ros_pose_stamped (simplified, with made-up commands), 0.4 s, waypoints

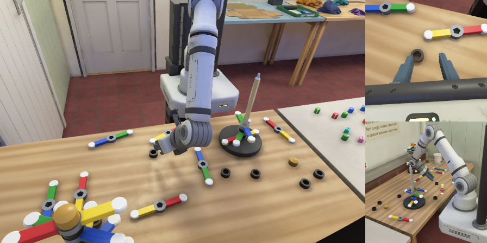R 426 -243 956, -64 -23 -73, -35 94 1, 47. Base. Camera 983 -379 1522, -73 26 -63, 30 95 5
pose: {position: {x: 0.4256, y: -0.2428, z: 0.9558}, orientation: {x: 0.167, y: -0.915, z: 0.061, w: 0.362}}
gripper: {position: 0.0471}
base: {forward: 0.0000, left: 0.0000, turn_left: 0.000}

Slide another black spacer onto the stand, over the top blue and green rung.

pose: {position: {x: 0.4185, y: -0.2695, z: 0.9435}, orientation: {x: 0.189, y: -0.904, z: 0.077, w: 0.375}}
